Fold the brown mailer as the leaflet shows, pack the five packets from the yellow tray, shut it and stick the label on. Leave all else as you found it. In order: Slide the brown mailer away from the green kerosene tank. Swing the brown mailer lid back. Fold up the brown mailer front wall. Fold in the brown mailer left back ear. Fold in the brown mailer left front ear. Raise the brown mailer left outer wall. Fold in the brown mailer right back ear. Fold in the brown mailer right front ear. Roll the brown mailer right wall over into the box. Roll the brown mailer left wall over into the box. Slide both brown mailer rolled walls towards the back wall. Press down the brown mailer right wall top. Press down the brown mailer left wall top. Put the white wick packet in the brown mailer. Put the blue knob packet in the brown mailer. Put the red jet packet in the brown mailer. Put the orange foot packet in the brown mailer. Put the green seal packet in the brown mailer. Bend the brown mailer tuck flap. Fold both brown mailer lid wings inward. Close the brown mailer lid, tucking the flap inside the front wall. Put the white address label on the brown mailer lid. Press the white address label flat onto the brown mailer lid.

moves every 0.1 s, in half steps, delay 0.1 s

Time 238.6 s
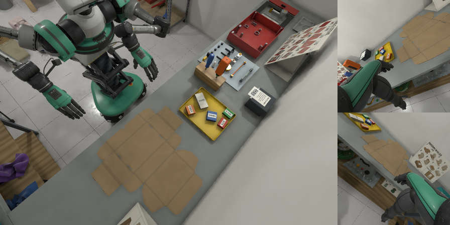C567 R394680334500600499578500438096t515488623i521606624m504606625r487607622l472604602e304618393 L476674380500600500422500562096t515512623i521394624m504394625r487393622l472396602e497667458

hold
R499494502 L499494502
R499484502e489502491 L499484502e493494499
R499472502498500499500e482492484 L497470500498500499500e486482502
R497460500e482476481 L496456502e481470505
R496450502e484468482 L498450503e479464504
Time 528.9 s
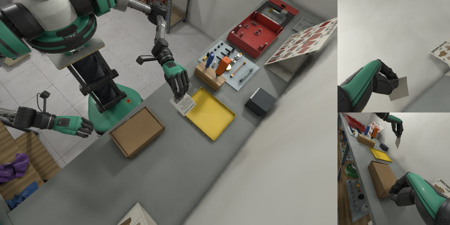C567 R416677306531595502595469494000t515542624i521553625m504550625r488551621l472553609e301657330 L514640329532561428475579556000t515459623i522448626m504447624r488454621l472450609e491649460

B498478503
B498483503
B499488502
B499493501
hold
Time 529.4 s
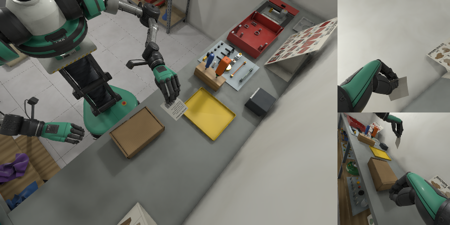C567 R409677300531595502595469495000t515542624i521553625m504550625r488551621l472553609e293657323 L506640324533561428475579556000t515459623i522448626m504447624r488454621l472450609e482649455

hold
hold
hold
hold
R531500489500496500500 L467520487495500506500
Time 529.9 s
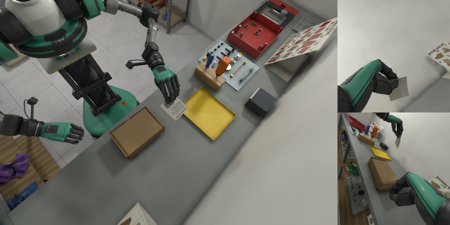C567 R408677300531595502595469495000t515542624i521553625m504550625r488551621l472553609e293657323 L506640324533561428474579556000t515459623i522448626m504447624r488454621l472450609e481649455

R563500481500492500500 L435542476492498514500
R581498478500488500500 L422554469489498517500
R580498476500488500500 L422552469489498517500
R580498476498490499500 L421552471490498515500
R579498478500490497500 L421550471490498515500e438568469
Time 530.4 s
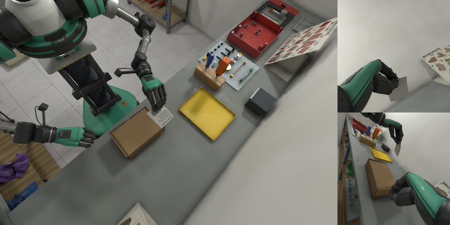C567 R423678295530595505595470502000t515542624i521553625m504550625r488551621l472553609e310662317 L491650319527560425465579550000t515459623i522448626m504447624r488454621l472450609e473664449

R579498478500490497500 L421550471488498516500e431564468
R579500478498490499500 L421552471488498516500
R579500478500488500500 L421554471489498517500
R575498480500490500500 L428548471490498515500
R546498488498494499500 L455530482
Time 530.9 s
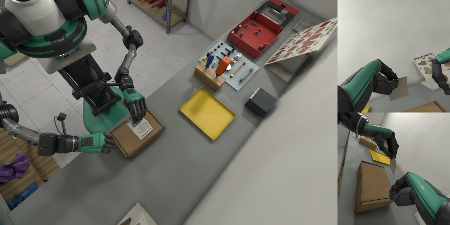C567 R446678289530595509594469513000t515542624i521553625m504550625r488551621l472553609e339661312 L468666310519555419452577541000t515459623i522448626m504447624r488454621l472450609e449683440

R517500495 L484510495498500503500t503491497
hold
hold
hold
L500500500
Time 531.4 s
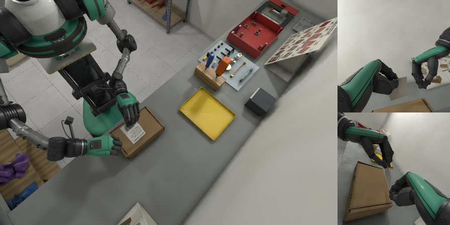C567 R450678288530595508594469514000t515542624i521553625m504550625r488551621l472553609e341661312 L464668308518554418450577539000t516459624i522448626m504448624r488454621l472450609e446685439

hold
R498500499
hold
hold
hold
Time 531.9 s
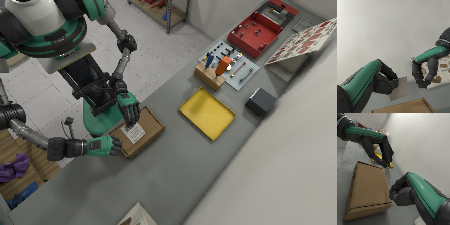C567 R450678288530595508594469514000t515542624i521553625m504550625r488551621l472553609e341661313 L464668308518554418450577540000t516459624i522448626m504448624r488454621l472450609e446685439

L506516499498508499500
L508532499497514500500
L508538499497512500500
L504534501497508500500
L498530503
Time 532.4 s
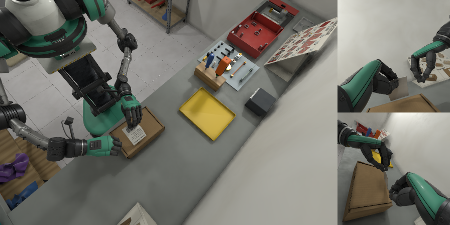C567 R450678288530595508594469514000t515542624i521553625m504550625r488551621l472553609e341661312 L465674308512553416453577542000t516459624i522448626m504448624r488454621l472450609e447685441

L494524508e486506512
L489522514e488506516
L488520516503500500500e486506517
L486520514506500499500e488506516
L486520514506500499500e492504514
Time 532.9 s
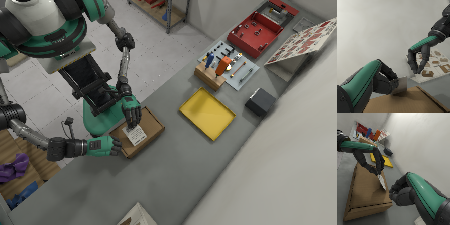C567 R450678288530595508594469514000t515542624i521553625m504550625r488551621l472553609e341661312 L463681311511554416453577543000t516459624i522448626m504448624r488454621l472450609e442686445

L487524513506500499500e496502515
R503500502 L489522511507500501500
R517506511 L493518509
R531514522 L495512506504500501500
R540520529 L498510503
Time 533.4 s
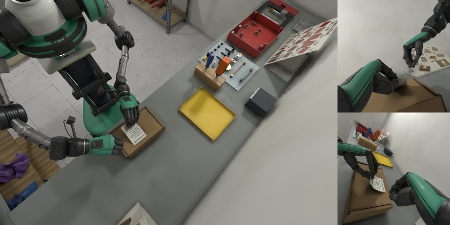C567 R452679289530595508594469514000t515542624i521553625m504550625r488551621l472553609e342661313 L460686314511558419453575547000t516459624i522448626m504448624r488454621l472450609e441687448

R545520530 L499506502503500500500
R545520530 L498508503
R545520530 L498506503503500500500
R546520532 L498506503503498502500
R543518529 L499504502
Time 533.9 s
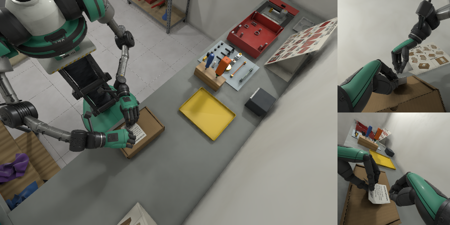C567 R464685297530595508594469514000t515542624i521553625m504550625r488551621l472553609e350663316 L459689315511560421453573549000t516459624i522448626m504448624r488454621l472450609e441687449

R526512518 L497504500502500501500
R509504507
hold
hold
hold
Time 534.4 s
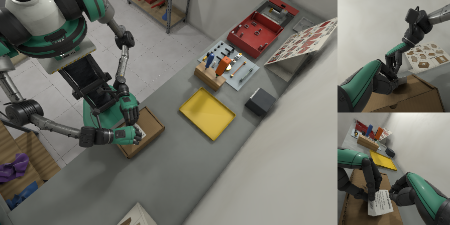C567 R469687300530595508594469514000t515542624i521553625m504550625r488551621l472553609e355663318 L459689315511561421452573549000t516459624i522448626m504448624r488454621l472450609e442687449

hold
R498520499 L501500496
R498536499 L502500491
R500538500 Lt501491497i499507497m500505497
R500526500
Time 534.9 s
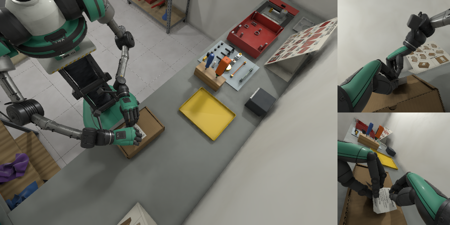C567 R469692300530595508594469514000t515542624i521553625m504550625r488551621l472553609e355665319 L459689314511561421452573549000t516459624i522448626m504448624r488454621l472450609e442687448

R500520500
R500518500
R499514502t501504499i500496499m500499499
R502514501t501505499
R502514501m500498499
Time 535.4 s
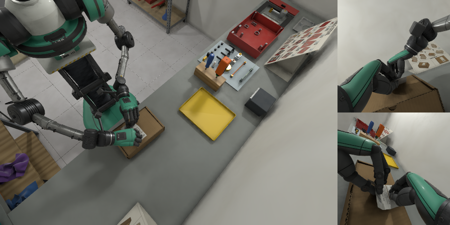C567 R469694300531595508594468514000t515544623i521553626m504550625r488551621l472553609e355665320 L459689314511561421452573549000t515459624i522448625m504448623r488454621l472450609e442687448

hold
hold
hold
hold
R502500501t500503498i500496498 L504498495
R499486504 L505498494
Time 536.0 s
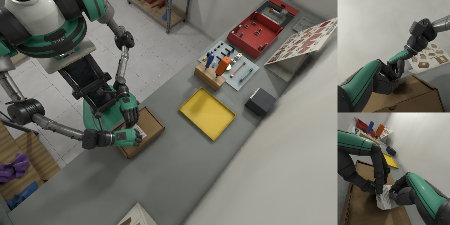C567 R469694300531595508594468514000t515545623i521554626m504550625r488551621l472553609e355665320 L459689314511561421452573549000t515459624i522448625m504448623r488454621l472450609e442687448

R490482515 L505500497
R477484525t500501500i500498500m500499500
R479502524 Lt501490496m500503498
R489514514
R498522503i499498499
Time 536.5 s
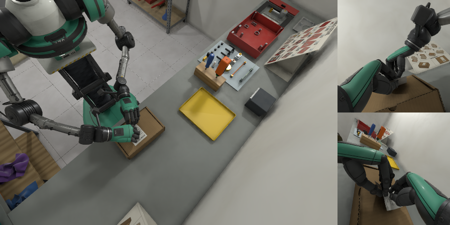C567 R466692304530595508594469514000t515543623i522553626m504550625r488551621l472553609e351667320 L460689313511561421452573549000t515459624i522448626m504448623r488454621l472450609e442687447

R500524500t501503499i499497499m500499499
Rt501503499
R499518502i500495498
hold
Ri499495498m501497499
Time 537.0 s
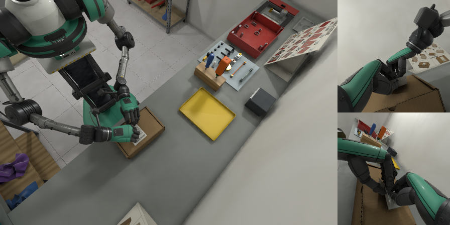C567 R465694304531595508594468514000t514547622i522554626m503551626r488551621l472553609e350668320 L460690313511561421452572549000t515460624i522448626m504449623r488454621l472450609e442687447

hold
Rt501500500
Ri500496499 L500496500t502492497i499506498m501501499
L501494498t501497499i500502499m500501500
Rt500499500 L501492498t500501500i500499500m500499500r500499500l500499500
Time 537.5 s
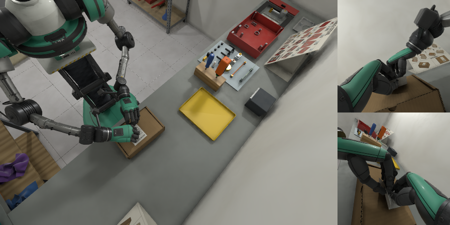C567 R465694304531595508594468514000t515547622i521555626m504551626r488551621l472553609e350668320 L460689313511561421452573549000t515460624i521448626m504449623r488454621l472450609e442687447

L501492498t500501500i500498500m499498500r500498500l500498500
L500492500t501500499i500497500m500497500r500497500l500497500
L500492500t502499499i500497500m500497500r500497500l500497500
L499492504t502501499i500492500m500494501r500493500l499493500
L494494511t503505499i500489500m500491502r500488500l500488500
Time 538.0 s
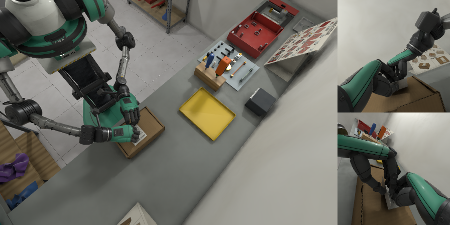C567 R465694304531595508594468514000t515547621i522554626m504551626r488551621l472553609e350668320 L460688313511561421452573549006t513467625i521446625m504446623r488451621l473447609e443686446

L488494516t503504499m500491502l500490500
L486496517t504503499r500491500l500493500
Ri499496498m500498499 L485496519r500493500l500495500
Rt501501500i499495498 L485500519m500499500
L488496521t502499500e504496521
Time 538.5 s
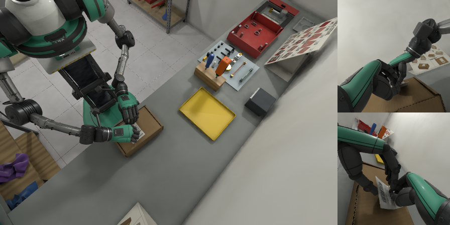C567 R465695305531595508594468514000t515545622i522554626m504549625r488551621l472553609e350668320 L457687316511561421452573549024t515474624i521435625m504436625r488437621l472435609e442687450

L503490538
L524480560t502498500
Rt500503500i499495498 L544474576
L559472580t499498500
L566470578e547442583
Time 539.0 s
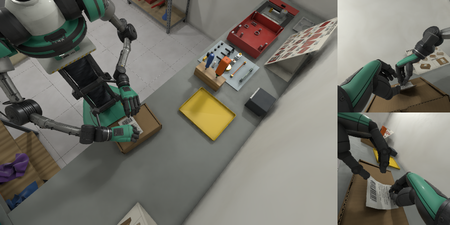C567 R465695305531595508594468514000t515545622i522554626m504549624r488551621l472553609e350668320 L460683328511560421452573549023t517473624i521435625m504436625r488435621l473433609e446682462

L563472572t498499500
L541482545
hold
hold
hold
